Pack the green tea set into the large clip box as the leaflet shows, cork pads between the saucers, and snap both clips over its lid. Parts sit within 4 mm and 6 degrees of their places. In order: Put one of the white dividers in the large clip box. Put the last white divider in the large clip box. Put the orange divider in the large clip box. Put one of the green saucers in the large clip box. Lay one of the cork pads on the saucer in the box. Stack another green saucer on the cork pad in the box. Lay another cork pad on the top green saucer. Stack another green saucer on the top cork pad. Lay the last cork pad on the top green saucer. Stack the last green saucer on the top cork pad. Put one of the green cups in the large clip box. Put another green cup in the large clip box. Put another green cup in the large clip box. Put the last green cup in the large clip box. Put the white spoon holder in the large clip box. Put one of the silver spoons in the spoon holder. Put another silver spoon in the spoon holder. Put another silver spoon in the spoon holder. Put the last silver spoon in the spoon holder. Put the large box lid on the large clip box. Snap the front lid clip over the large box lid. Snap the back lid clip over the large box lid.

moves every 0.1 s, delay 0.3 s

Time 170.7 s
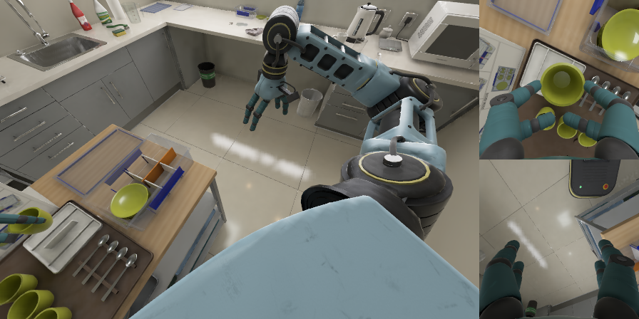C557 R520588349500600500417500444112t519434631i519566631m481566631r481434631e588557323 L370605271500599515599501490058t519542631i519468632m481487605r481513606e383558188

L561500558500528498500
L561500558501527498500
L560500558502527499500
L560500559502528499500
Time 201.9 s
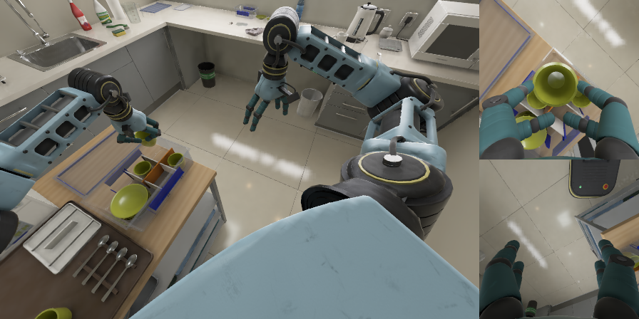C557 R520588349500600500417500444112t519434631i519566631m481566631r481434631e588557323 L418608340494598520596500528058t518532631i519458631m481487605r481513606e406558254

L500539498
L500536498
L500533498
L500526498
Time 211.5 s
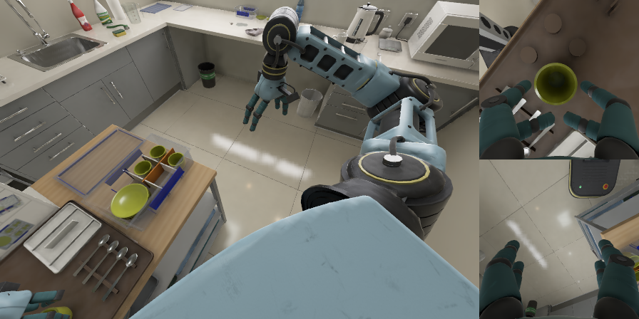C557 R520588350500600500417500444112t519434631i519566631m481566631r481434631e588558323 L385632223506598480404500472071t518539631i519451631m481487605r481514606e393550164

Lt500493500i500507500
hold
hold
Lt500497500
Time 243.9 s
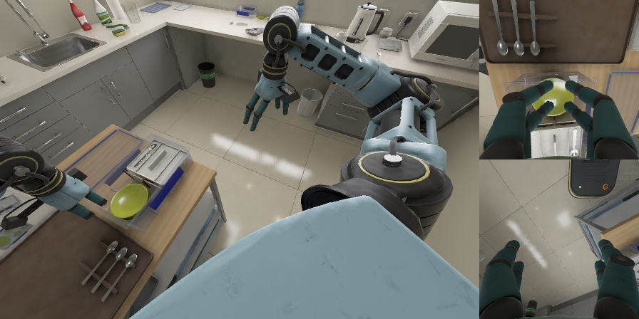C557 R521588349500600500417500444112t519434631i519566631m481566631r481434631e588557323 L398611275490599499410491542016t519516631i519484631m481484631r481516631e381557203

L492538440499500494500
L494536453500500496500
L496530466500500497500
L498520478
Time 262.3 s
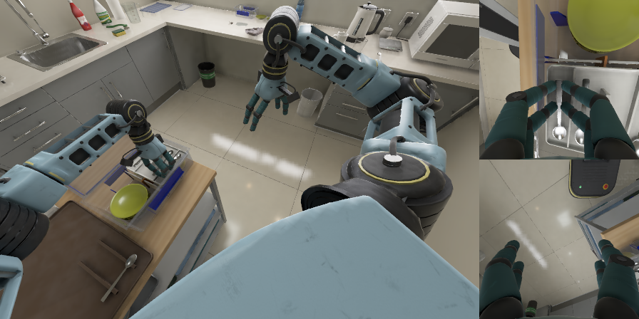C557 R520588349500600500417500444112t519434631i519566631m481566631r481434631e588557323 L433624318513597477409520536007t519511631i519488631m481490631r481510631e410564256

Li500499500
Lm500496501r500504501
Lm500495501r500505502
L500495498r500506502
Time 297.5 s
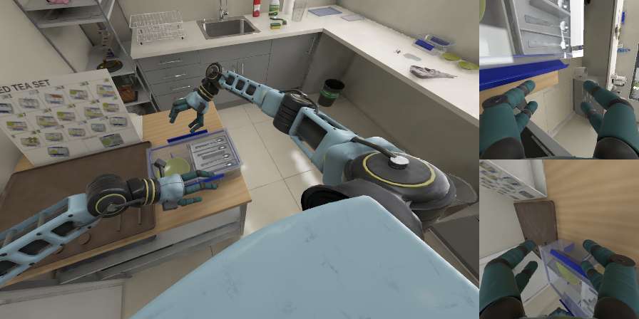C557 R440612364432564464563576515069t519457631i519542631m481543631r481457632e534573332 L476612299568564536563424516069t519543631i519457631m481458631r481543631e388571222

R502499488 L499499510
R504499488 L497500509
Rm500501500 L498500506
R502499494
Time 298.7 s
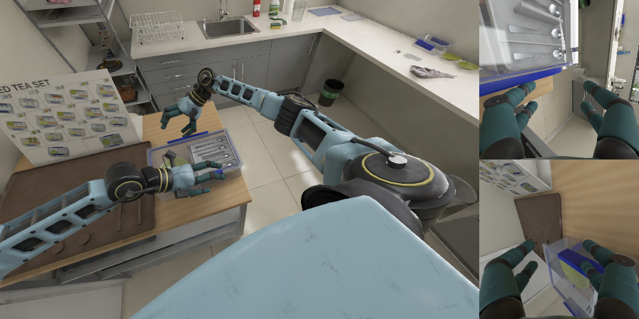C557 R437612358432564464563576517069t519457631i519542631m481542631r481457632e537574332 L479612304567564536563424517069t519543631i519458632m481458631r481543631e390571228

R514472521m500499500 L487473477
R522464519m500499500 L478465478i500501500
R528461517 L474461479
R530460515 L473461481
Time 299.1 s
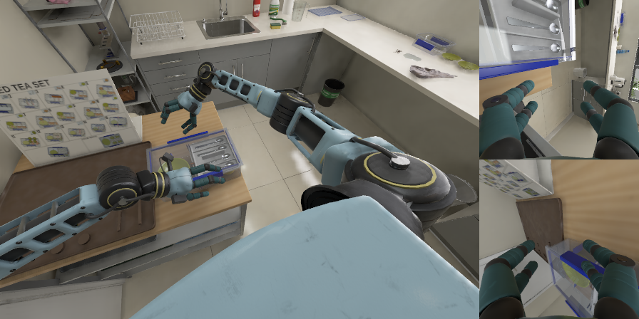C557 R438607364432564464563576515069t519457631i519542631m481544631r481457632e534571332 L477607299567564537563424516071t519543631i519456631m481458631r481543631e387568223

R527465513 L476465484
R521472510 L480472487
R514482506 L487481491
R508490502 L493490495
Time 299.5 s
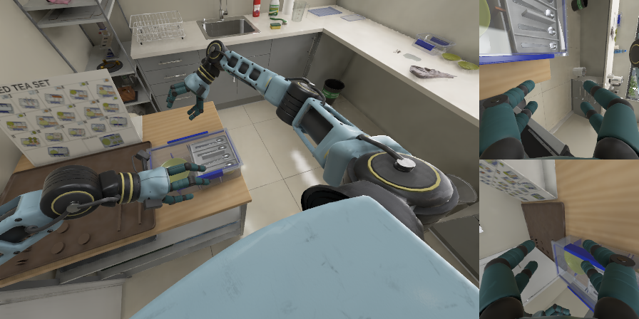C557 R447594370432564465563576515069t519457631i519542631m481543631r481457632e539566335 L468595292567564537563424516070t519543631i519457631m481458631r481543631e383562213

hold
hold
R501499499
hold
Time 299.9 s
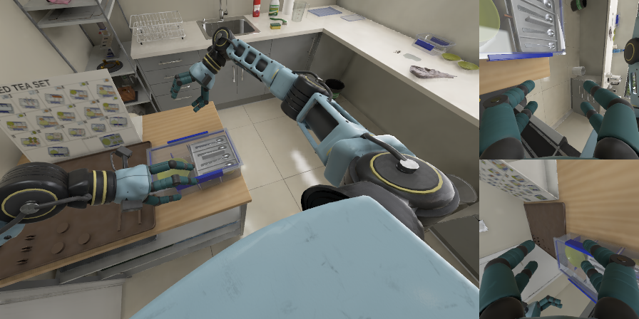C557 R451590372432564464563576515069t519457631i519542631m481543631r481457632e541563335 L465590290568564536563424516070t519543631i519457631m481458631r481543631e382560209

hold
hold
R500499498
R499499498 L500499498
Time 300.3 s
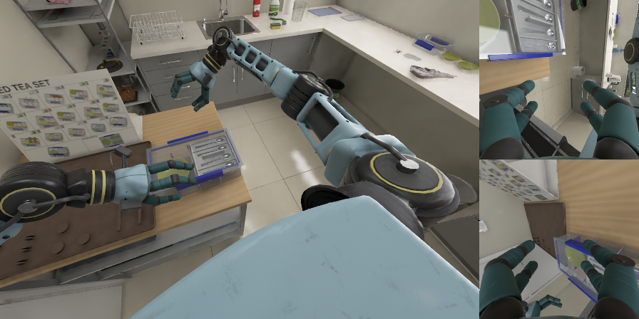C557 R451590372432564464563576515069t519457631i519542631m481543631r481457632e541563335 L465590290568564536563424516070t519543631i519457631m481458631r481543631e382560209

hold
R500499498
L500500499
hold
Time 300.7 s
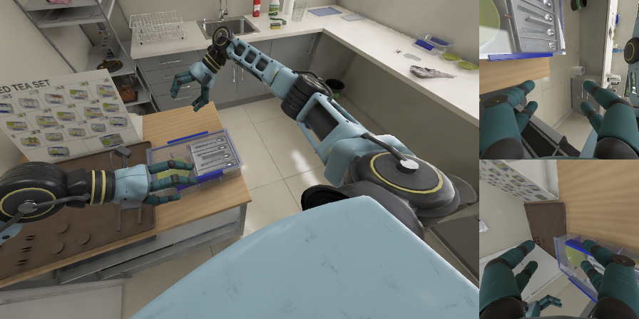C557 R451590372432564464563576515069t519457631i519542631m481543631r481457632e540563335 L465590290568564536563424516070t519543631i519457631m481458631r481543631e382560209

hold
hold
hold
hold
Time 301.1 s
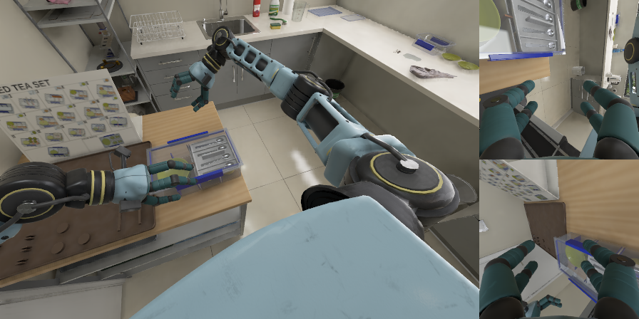C557 R451590372432564464563576515069t519457631i519542631m481543631r481457632e541563335 L465590290568564536563424516070t519543631i519457631m481458631r481543631e382560209

hold
hold
hold
hold
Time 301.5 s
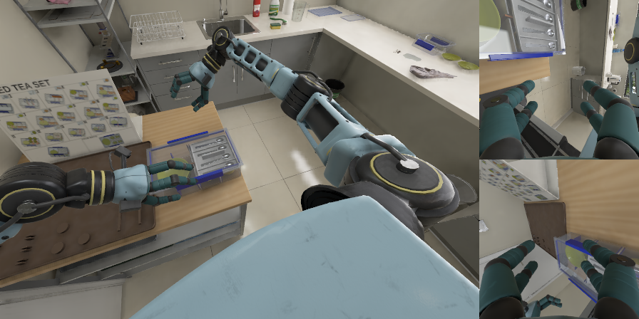C557 R451590372432564464563576515069t519457631i519542631m481543631r481457632e541563335 L465590290568564536563424516070t519543631i519457631m481458631r481543631e382560209

hold
hold
hold
hold
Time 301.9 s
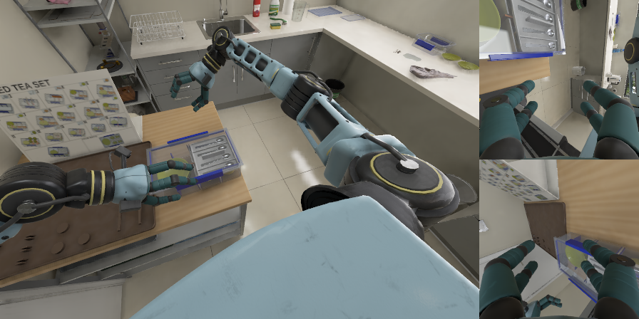C557 R451590372432564464563576515069t519457631i519542631m481543631r481457632e541563335 L465590290568564536563424516070t519543631i519457631m481458631r481543631e382560209

hold
hold
hold
hold
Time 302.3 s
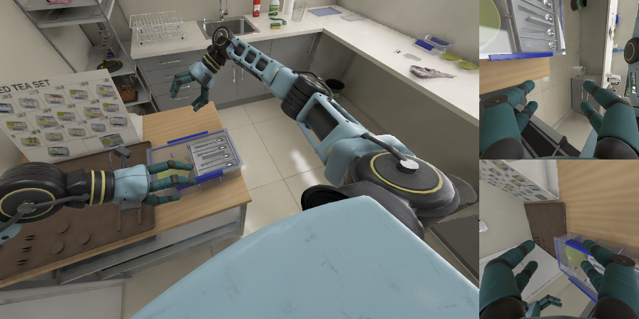C557 R451590372432564464563576515069t519457631i519542631m481543631r481457632e541563335 L465590290568564536563424516070t519543631i519457631m481458631r481543631e382560209

done
